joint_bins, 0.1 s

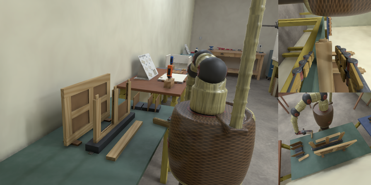R joints 95 84 19 56 30 107 -80, 128 -390 21, 55 84 -3, 2 2 100, 56. Torso joints 297. Base. Camera 349 959 627, 1 -96 -28, -100 -2 4

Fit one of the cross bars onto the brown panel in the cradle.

127 114 133 139 126 111 128 109 128 128 128 128
